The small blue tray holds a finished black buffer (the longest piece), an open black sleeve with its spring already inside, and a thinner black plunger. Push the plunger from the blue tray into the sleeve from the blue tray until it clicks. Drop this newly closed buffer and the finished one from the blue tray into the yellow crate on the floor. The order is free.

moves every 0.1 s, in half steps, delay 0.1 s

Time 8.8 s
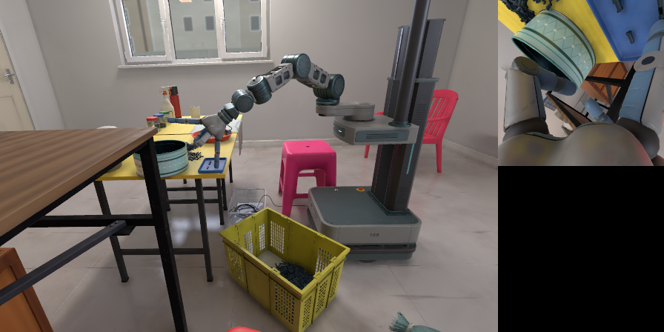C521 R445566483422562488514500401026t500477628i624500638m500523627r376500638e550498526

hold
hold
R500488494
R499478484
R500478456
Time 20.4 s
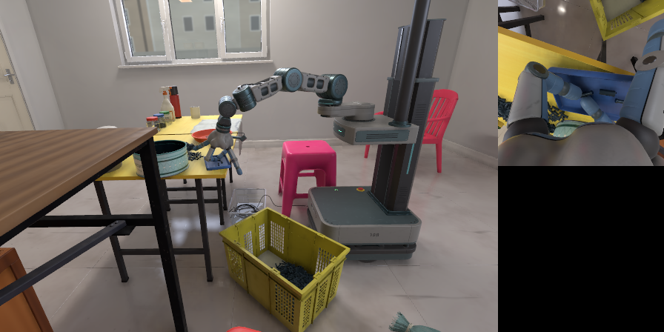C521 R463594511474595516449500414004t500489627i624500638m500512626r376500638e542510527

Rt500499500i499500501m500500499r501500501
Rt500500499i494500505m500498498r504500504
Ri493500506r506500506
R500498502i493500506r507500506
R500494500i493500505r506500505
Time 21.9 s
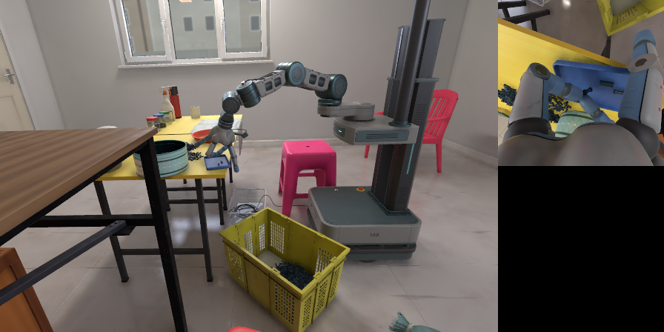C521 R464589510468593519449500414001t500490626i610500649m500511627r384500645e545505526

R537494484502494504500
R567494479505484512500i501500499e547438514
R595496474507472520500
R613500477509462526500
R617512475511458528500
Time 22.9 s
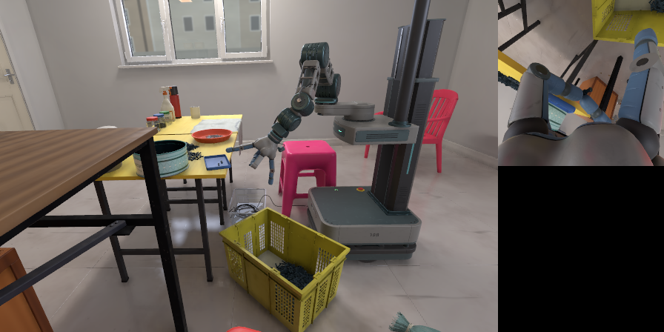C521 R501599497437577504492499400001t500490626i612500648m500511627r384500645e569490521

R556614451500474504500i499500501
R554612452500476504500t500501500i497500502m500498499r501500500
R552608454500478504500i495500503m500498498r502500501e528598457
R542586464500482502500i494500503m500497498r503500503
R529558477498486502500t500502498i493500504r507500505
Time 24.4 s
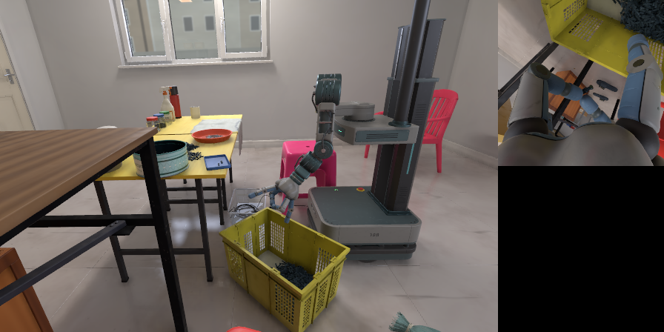C521 R520637481434574486521500402003t500490627i603500653m500511627r392500650e579523503

Ri516500490r488500492
Ri516500489r488500491
Ri513500490r492500493
Rr494500495
Ri505500495
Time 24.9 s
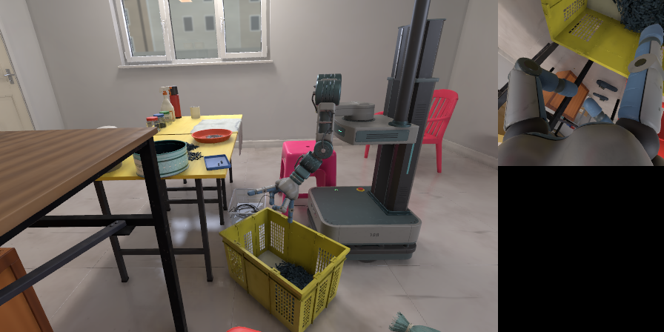C521 R520637481434574486521500402021t500480627i619500643m500520627r380500642e579523503

hold
hold
Rr499500499
R498498500
R490480504502494498500
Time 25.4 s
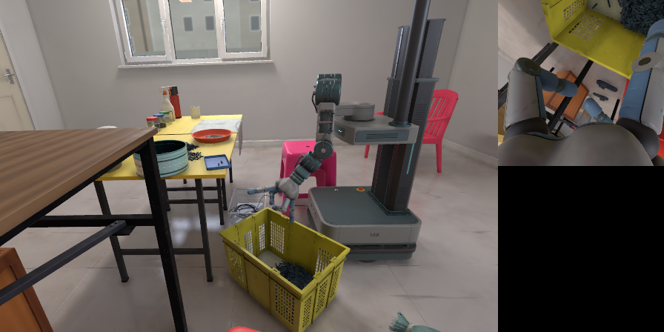C521 R520637480434574486521500402022t500480627i623500639m500520627r377500639e579523503

R480456511502490496500
R465422522502482494500
R451396528504476494500
R443382533506472492500
R441378533506470492500
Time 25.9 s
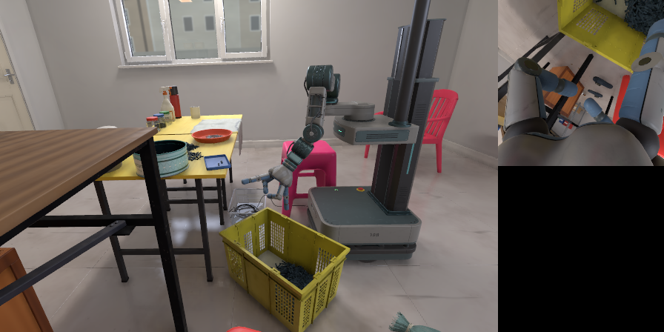C521 R513622484439577480533501405022t500480627i624500639m500520627r376500639e571506513

R439376535504470492500
R437380535504470492500
R421402534504468490500
R403428532506466490500
R383458533506466490500
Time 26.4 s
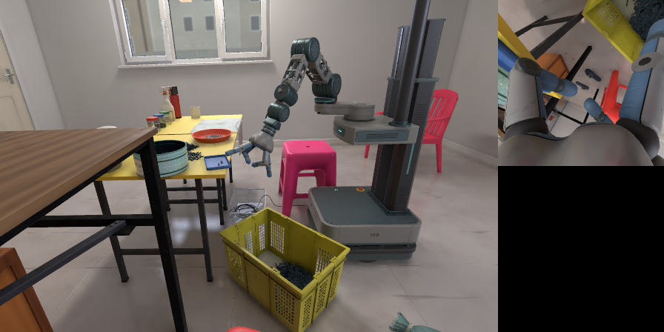C521 R497592492452582468557502418022t500480627i624500638m500520627r376500638e561482542

R375478532504466490500
R393490529504470492500
R427494523502478496500
R462496512500490498500
hold
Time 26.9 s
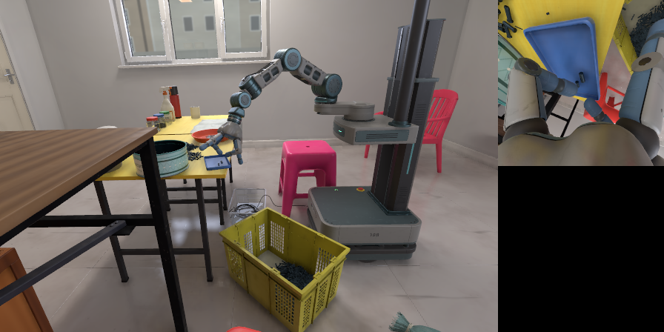C521 R470586500468587461578500437022t500480627i624500638m500520627r376500638e545492554

hold
R500500498
hold
R500502500502500500500
R500514498510500494500
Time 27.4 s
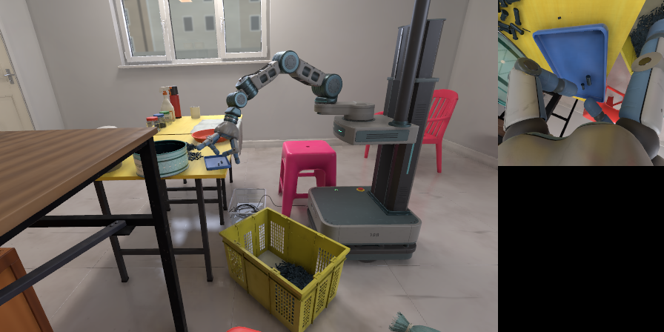C521 R468586500469587461578500438022t500480627i624500638m500520627r376500638e544493554

R500526496517500485500
R502534494519500483500
R502530498515500487500
R502522500
R500514500t500503500m500497500
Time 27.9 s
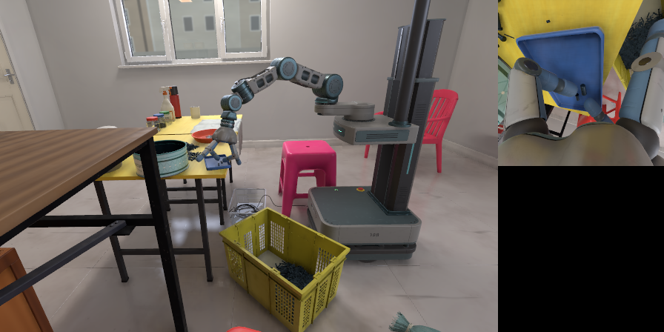C521 R469592499479594473578500438022t500480627i624500638m500520627r376500638e541500547

R500506500t500501500m500498499
Rt500502500m500498500
Rm500499500
Ri497500503m500499500r503500503
R500500500500506502500i496500504m500499499r504500504
R500500500496516504500t500501499i495500504m500498499r505500505
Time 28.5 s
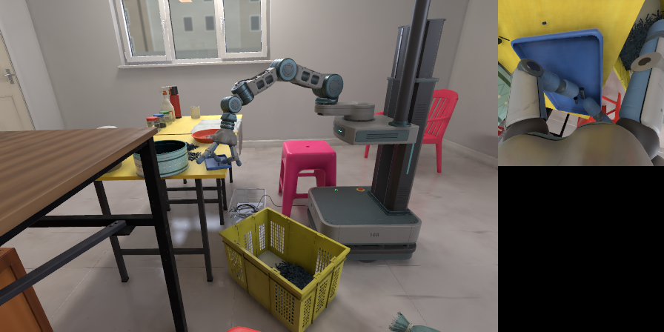C521 R469594500478594473578500437017t500482627i623500640m500518626r377500639e540501547

R500500500492524506500i496500503
R498500502488530511500t500500501i504500496m500500502r496500496
R496498500487538517500t500500501m500501502
R498498500487542521500e528480493
R498498500487544523500r498500498
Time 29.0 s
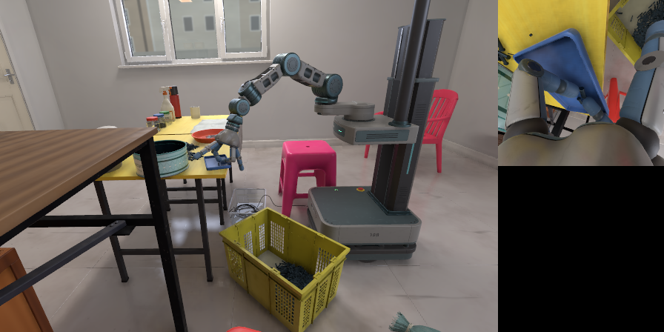C521 R468593500462588473558500418015t500483627i623500639m500517627r377500639e544496547

R498498502489544521500
R498500502495544514500
R498500502498542506500
R500500502502542500500
R500500502502540496500
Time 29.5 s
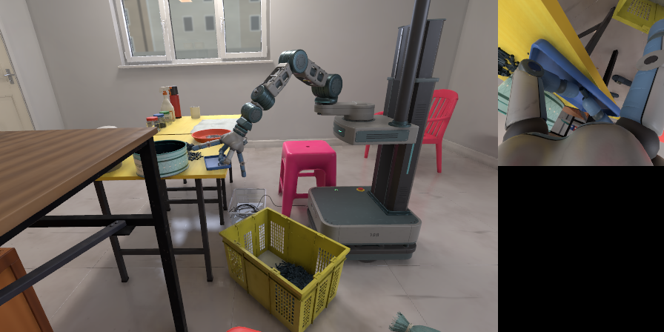C521 R467593501443581487522499402016t500483627i624500638m500517627r376500638e550493540

R500502500502532492500
R500502502502522490500
R500500500502506498500
R500500500500488506500
R500500498500468508500
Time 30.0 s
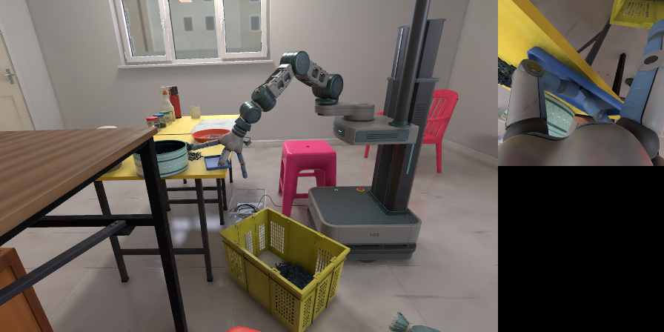C521 R467593501444583498503500400016t500483627i624500638m500517627r376500638e550495532

R500500498500454506500
R502500498500444498500
R504502498503440488500
R502502498509438478500
R504502498515440473500
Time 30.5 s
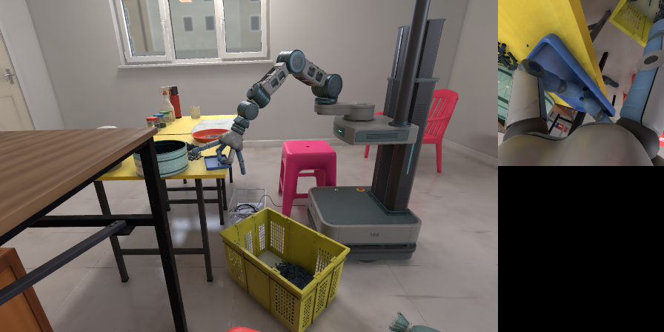C521 R468593500453585476547501412015t500483627i624500638m500517627r376500638e548493543

R504502500517446475500
R504502502515458481500
R502500500510472490500
R500500500504482496500m500501500
hold
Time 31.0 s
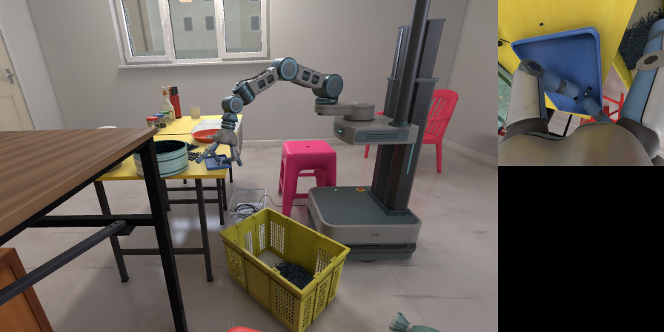C521 R469594499478594474577500436016t500483627i624500638m500517627r376500638e541500547

hold
R500500500500500500500
hold
Rt500501500m500499500
R502500502502496498500i499500501m500499499r501500501
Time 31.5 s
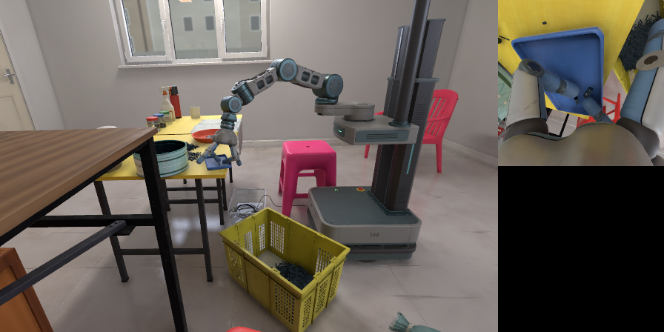C521 R469594500479594473578500438016t500483627i624500638m500518627r376500638e540501547

R504500506508488494500t500501499i496500503m500498499r505500505
R506502508510488492500i495500504r507500506
R506502508512494491500t500501499i495500504
R504502508t500499501i503500498m500501501r496500497
R502502502504500498500t500501500i502500499m500499500r497500497
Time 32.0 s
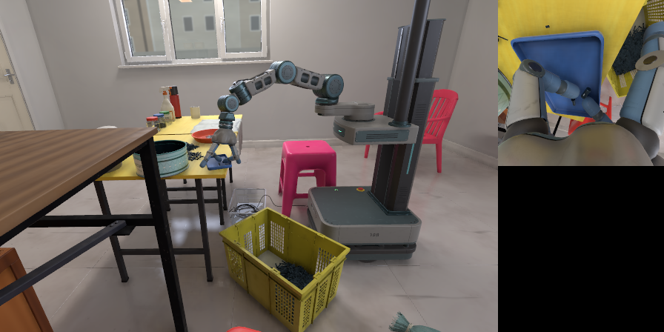C521 R470594501486597479582500443013t500484626i619500642m500516626r382500644e539503545

Ri497500503m500498499r503500502
R500502500t500502499i493500505r507500505
Ri493500505m500497499r507500505
Ri493500505m500498500r507500505
R500502500t500501500i493500505r507500505
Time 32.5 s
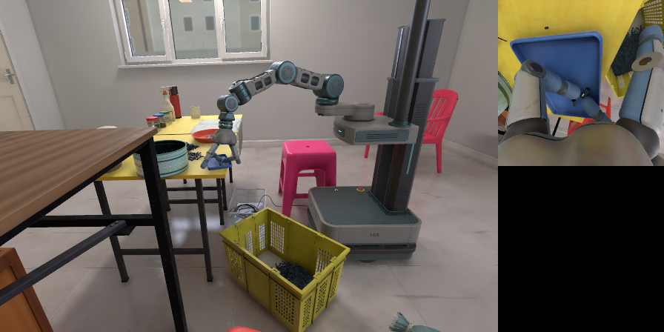C521 R471594502486597480582500443009t500485626i615500645m500513625r385500645e539504545

Rt500502499i493500505m500499500r507500505
Ri493500505m500499500r507500504
Rt500501500i493500504m500499500r507500504
Rt500501500i493500504m500499500r508500504
Ri493500504
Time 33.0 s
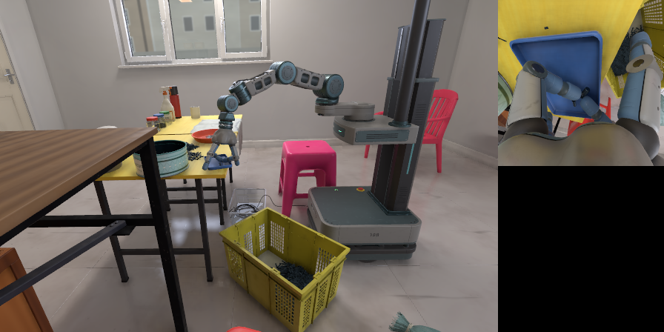C521 R471594502486597480582500443006t500487625i606500652m500512624r395500652e539504545

Ri493500503m500499501r506500503
Rt500501500
hold
Rr502500501
Ri502500499m500499500r499500500
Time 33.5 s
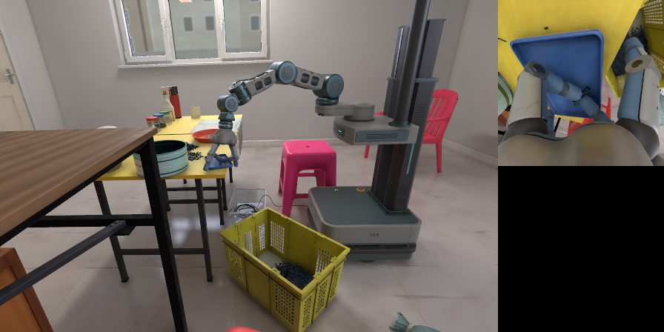C521 R471594502486597480582500443004t500488625i598500655m500511625r401500655e539504545

R500498500498500502500i504500499r498500499
R500494500492500504500i504500498r497500499
R498490498484500511500i504500498
R496488498475500517500t500500501i505500497m500501501r495500497
R498486498471500521500i506500497r494500497
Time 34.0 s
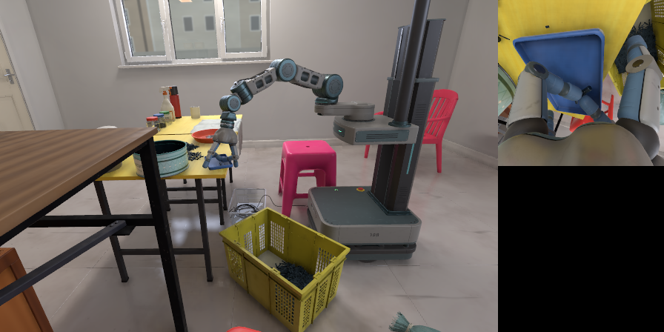C521 R470593501481594472582500443003t500489625i602500653m500510625r398500654e540501547

R498484498469500521500t500503502i521500485m500497503r479500485
R500482496467500521500t500504501
R498480498467500521500t500504501r485500488
R498484500477500517500t500501500m500499500
Rt500502499i500500501m500498498r501500500
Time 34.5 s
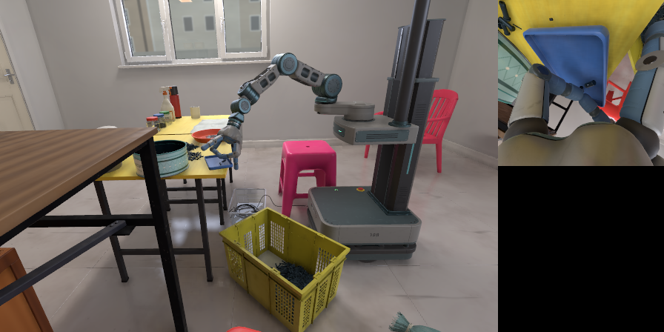C521 R469588500464578448582500443000t500492628i622500639m500508628r377500639e543495559

Ri497500503m500497498r505500504
R500500500i495500504
Ri494500505
R502502502506504496500t500500499i497500503m500500499r500500501
R502504504514508489500t500496499i502500499m500504499r497500498
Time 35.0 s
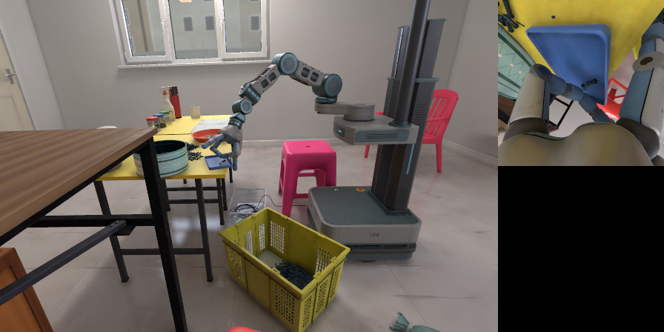C521 R469588500463576447582500443000t500492628i618500643m500508628r381500642e543495561

R502506504519514483500t500492500i506500495m500508500r495500496
R502510506525518479500t500492500i506500495m500509500r496500496
R504510504527518477500
R502512504529518475500m500503500
R500516506527518475500
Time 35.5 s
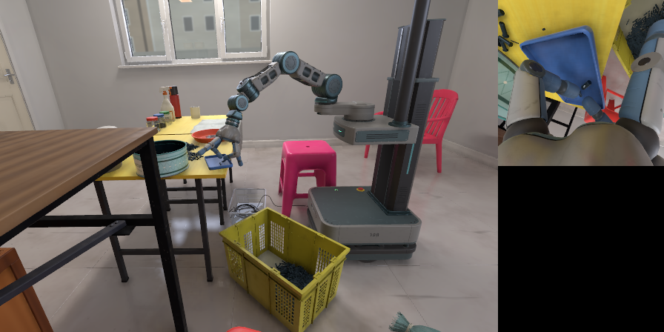C521 R470590502471590468574499432014t500484627i623500639m500517627r376500639e544494553

R502518504523514479500
R502516502515510485500
R502514500508504494500
hold
Rt500502500m500498500
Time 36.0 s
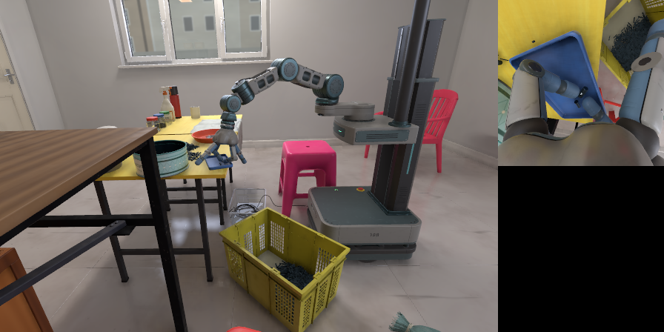C521 R471594503482597484567500426014t500483627i624500639m500517627r376500638e541500543

R500504500t500504501m500496501
Rt500504501m500496501
Rt500504501m500496501
Rt500504501m500496501
Rt500505501m500496501
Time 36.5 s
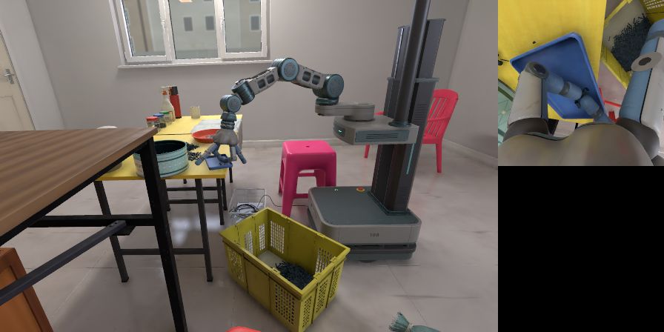C521 R471594503482597484567500426004t500489627i624500639m500512627r376500638e541501543

Rt500500499m500500499
Rt500500498i498500502m500498497r502500502
Ri495500504r505500504
Rt500502499i494500505m500497498r506500506
Ri494500505m500497499r506500505
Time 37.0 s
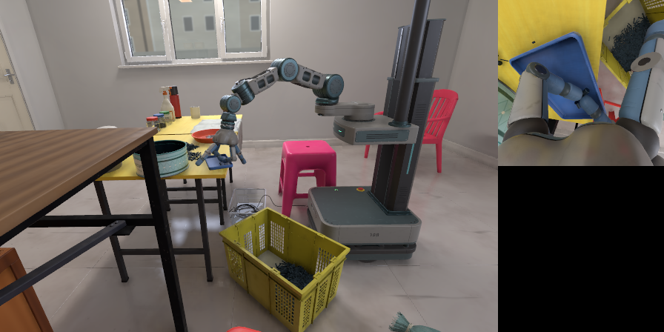C521 R471594503482597484567500426002t500490626i621500641m500511626r379500641e541501543

Ri493500505m500498500r507500505
Ri493500505r505500504
Ri494500504r505500503
R502502500i494500504r505500503
R502498500
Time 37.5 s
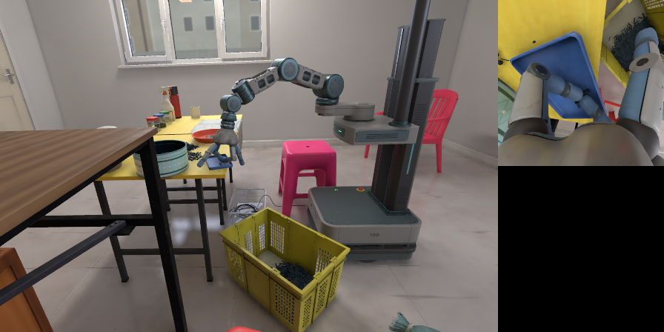C521 R471594503482597484567500426001t500490626i612500648m500510626r387500647e541501543

R500496500494500504500r504500503
R498492498485500517500i497500502r504500502
R496486500477500525500i496500502r504500503
R498482498475500527500i497500502
R498482498475500527500i497500502r503500502
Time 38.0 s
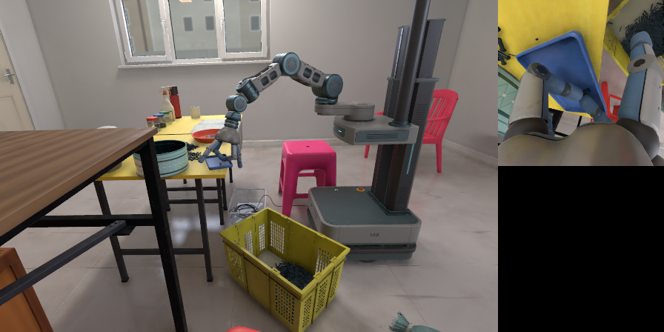C521 R470592502470592473567500426000t500490627i606500651m500510627r393500651e543495548

R498482496475500529500i497500502
R498484498479500523500
R498492500489500513500i499500500m500499500
R500498500i503500498r498500498
Rt500501500i505500497r496500497
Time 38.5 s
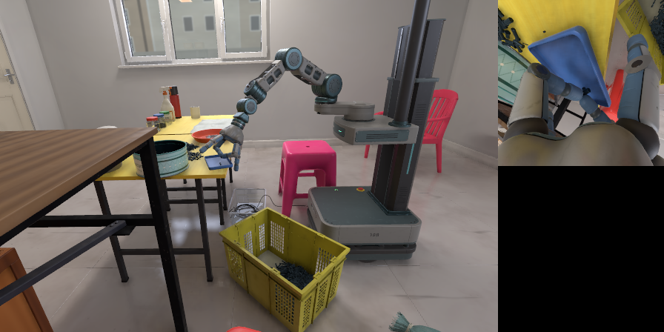C521 R469588501454579459567500426000t500491626i603500653m500510627r396500653e547490555

R500500500i506500497m500498499r495500497
R500500504500504498500
R498502510500516496500i503500498m500498498r497500498
R499502518502530494500
R499502524506542492500
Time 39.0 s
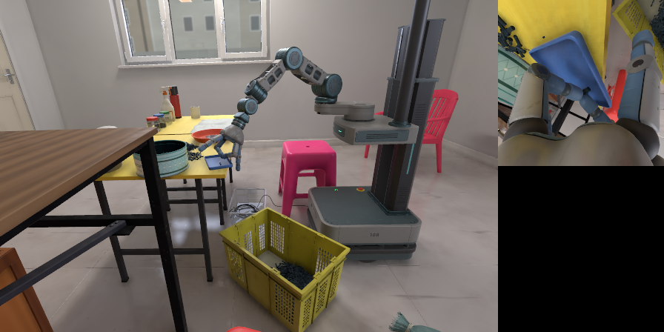C521 R469588503453580463561499421000t500491627i610500649m500510627r391500649e547490554

R499502530506550490500t500502499i499500500m500497498r500500501
R497502532506554490500i497500502r503500502
R497504530507550486500t500502498i494500503m500496497r506500503
R499510522509540478500i493500504r503500502
R501514516509528470500t500503497i492500504m500495496r506500503
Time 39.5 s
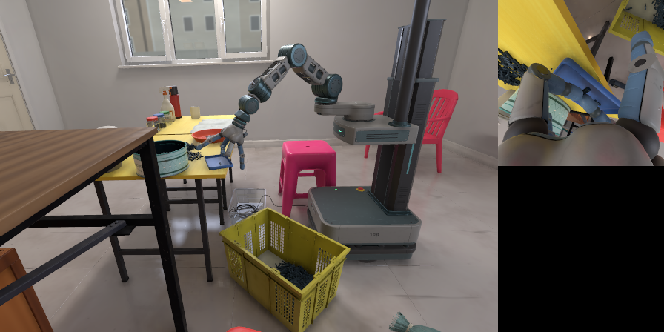C521 R469589511452587489521499402000t500491627i606500651m500510627r394500651e550487546

R502516508508514464500i494500503r507500504
R504516502505502468500t500502498m500497497r505500503
R502512502503498478500t500501499i501500500m500498498r501500500
R502506502501500488500i505500497r495500497
R502502500502500494500i507500496r493500496
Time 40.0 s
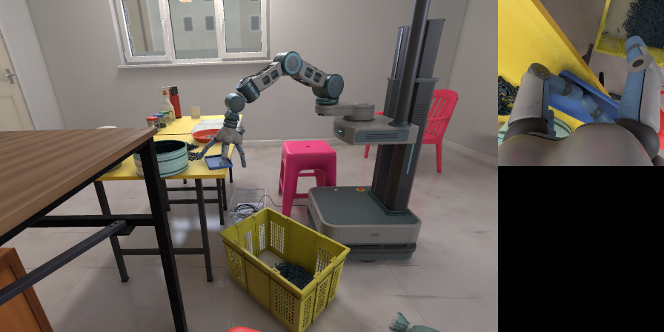C521 R470593513475597497512500401000t500491627i601500654m500510628r399500654e544495542

Ri507500496r493500496
hold
Ri504500498r496500498
hold
hold
Rm500499499
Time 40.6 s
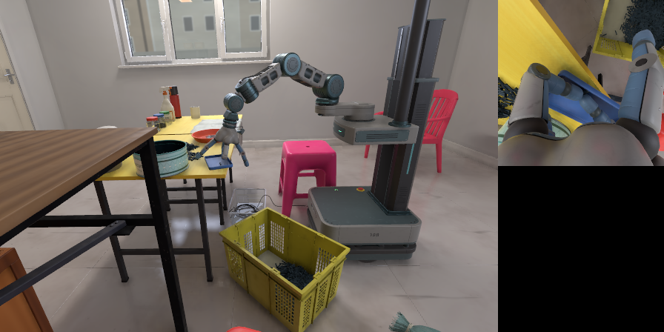C521 R470593513476597498512500401000t500491627i610500649m500510627r390500649e543496541

Rt500501500i499500501m500499500r501500501
Rt500498500m500502500
Rt500495500m500504500r501500500
Rt500493500i503500498m500507500r496500497
Ri509500494
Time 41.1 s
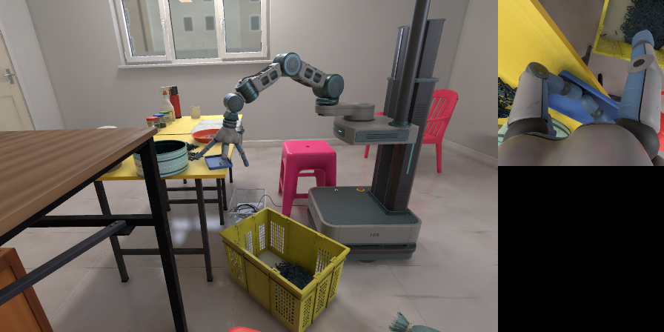C521 R470593513476597497512500401005t500488627i609500650m500512627r390500650e543496542

Ri511500491r495500496
Ri510500492m500501500r495500496
Ri507500494r495500496
Rr495500495
Ri503500497r495500495
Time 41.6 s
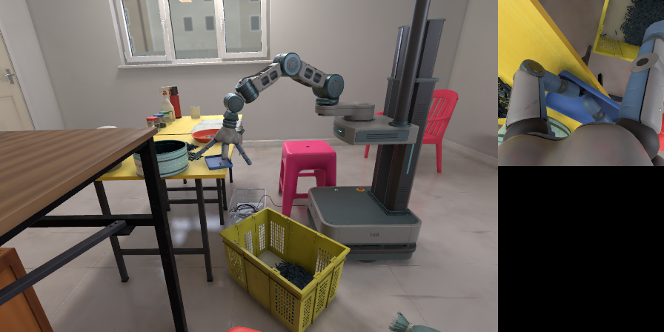C521 R470593513476597497512500401014t500484628i622500640m500516628r383500644e543496542

Rr494500494
hold
R500498500r497500498
R498492500
R498486494500506502500t500496500m500504500r499500500
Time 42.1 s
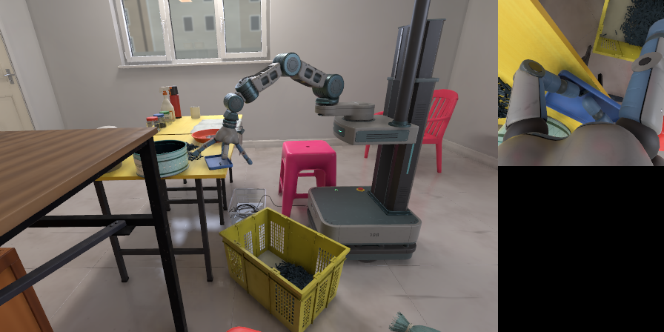C521 R470593513476597498512500401014t500484628i624500638m500516628r376500638e543496542

R497482484500520508500
R497482470503534512500
R496482458505548518500
R496486450505556520500
R494486446505560522500
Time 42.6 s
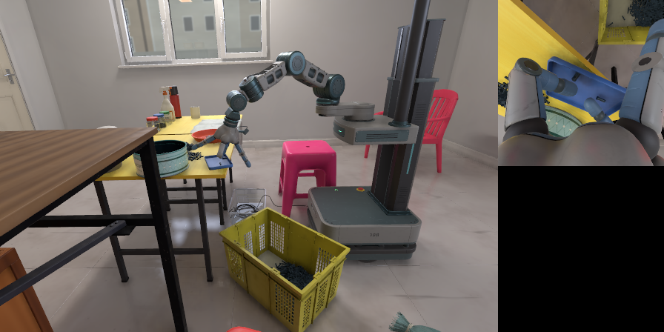C521 R469589506467594507484502401022t500480628i624500638m500520628r376500638e546495534

R492488454507554520500
R496492462507542516500
R499496476505528512500
R500498490502514506500
hold
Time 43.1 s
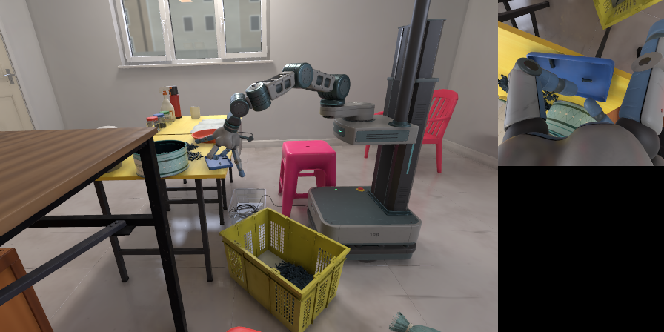C521 R467586497461589525448500415022t500480628i624500638m500520628r376500638e550506514

R500498500500500502500
R500500500
hold
R500506502498500496500
R500518502491504486500
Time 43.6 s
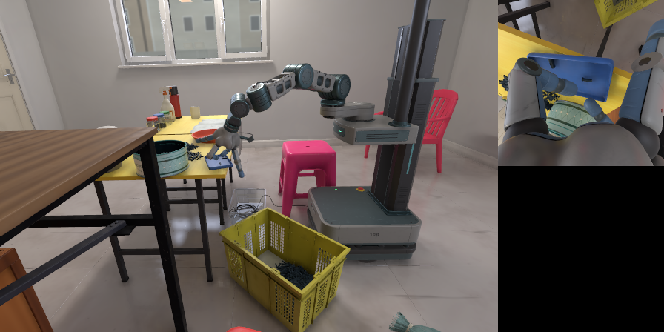C521 R467586497460588525447500415022t500480628i624500638m500520628r376500638e551507513

R498528504487506481500
R500534504487506481500
R500530504489504486500
R500520502
R500512502
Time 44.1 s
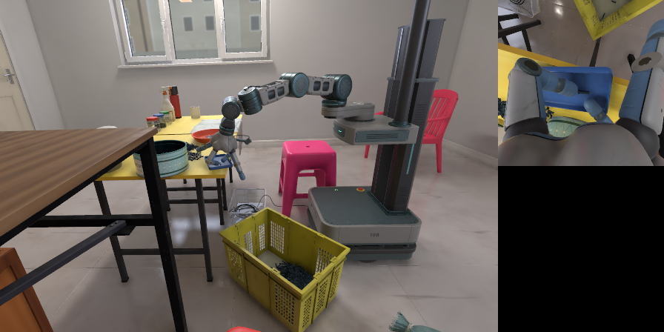C521 R468594498474595518443500418022t500480628i624500638m500520628r376500638e546515515

R500504498500500498500
R500504500
hold
Rm500501501
Rt500504501m500496501
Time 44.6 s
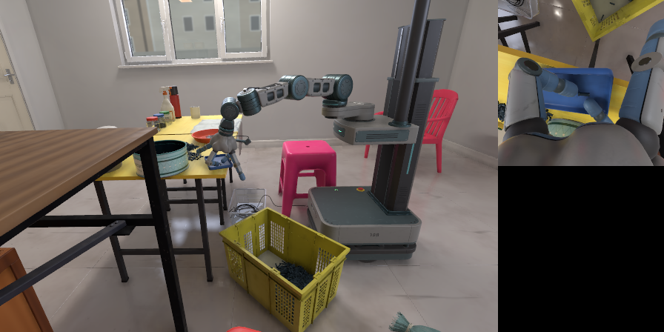C521 R468594498475595517443500418021t500480627i624500638m500520627r376500638e546517515

hold
Rt500504501m500496501
Rt500505501m500496501
Rm500496501
Rt500505501m500495501
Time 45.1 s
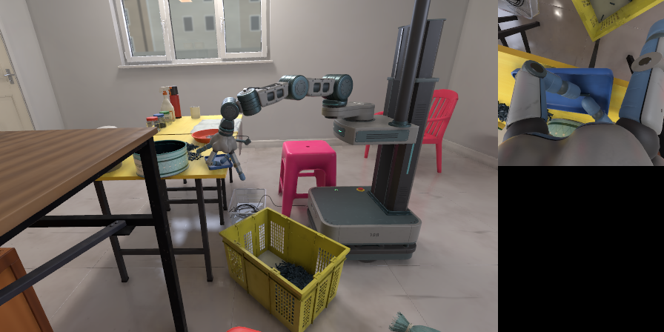C521 R468594498475595518443500418009t500487627i624500638m500514627r376500638e546517515

Rt500505500m500495500
Rt500505500m500495500
Rt500504500m500495500
Rt500500499m500499500
Rt500501498i498500501m500498497r502500502
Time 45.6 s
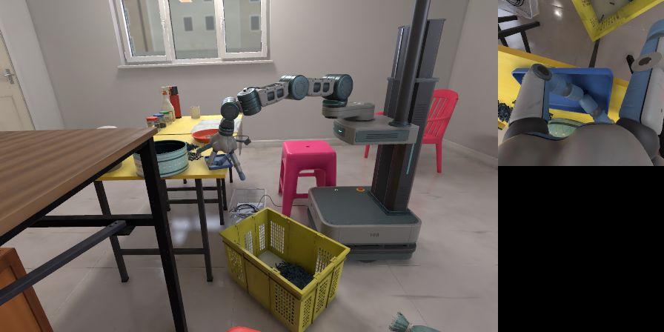C521 R468594498475595517443500418000t500492628i624500638m500510628r376500638e546517515

Rt500502497i494500505m500497496r506500506
Ri493500506r507500506
R500500500i493500505r507500506
R500496500i493500505r507500506
R502490500i493500505r507500505
